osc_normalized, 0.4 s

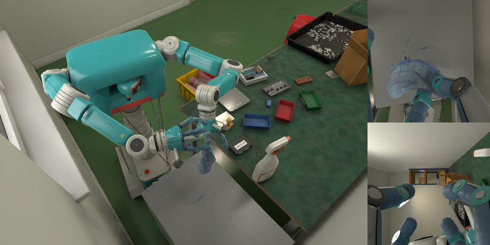R 622 163 1149, 21 98 1, -70 15 -69, 44, tips 0 -29 123, 28 0 123, 0 29 123, -28 0 123. L 568 205 964, 40 -19 -90, 75 -49 44, 0, tips 0 9 125, 75 0 122, 0 -3 127, -75 0 122. Camera 1002 -49 1756, -58 22 -79, 41 91 -5

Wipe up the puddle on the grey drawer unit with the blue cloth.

[0.000, 0.000, 0.000, 0.000, 0.000, 0.000, 0.30, 0.000, 0.000, 0.000, 0.000, 0.000, 0.000, 0.000, 0.000, 0.000, 0.000, 0.000, 0.000, -0.004, 0.001, 0.009, -0.006, 0.014, -0.002, 1.00, 0.000, 0.000, 0.000, 0.000, 0.000, 0.000, 0.000, 0.000, 0.000, 0.000, 0.000, 0.000]
